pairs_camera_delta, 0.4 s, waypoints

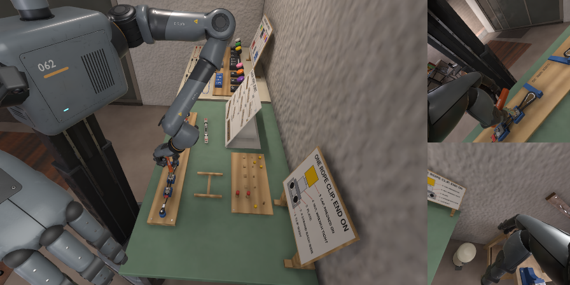R -168 118 254, -2 73 68, 88 33 -34, 96, tips 17 -13 122, 29 106 123, 6 107 125, -18 107 121. L -188 86 876, -1 74 68, 96 19 -20, 27, tips 18 -25 123, 26 -71 124, 6 -65 124, -13 -42 61. Base. Camera 794, 2 -73 -68

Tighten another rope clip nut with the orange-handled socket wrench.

R: position x=+0 y=+0 z=+0 | L: position x=+0 y=+0 z=+0 grip=-3 thumb thumb_x=-1 thumb_y=-2 thumb_z=+0 index index_x=+0 index_y=+1 index_z=+0 middle middle_x=+0 middle_y=-1 middle_z=+0 ring ring_x=+0 ring_y=+1 ring_z=+5 | base forward=+0 left=+0 turn_left=+0.0
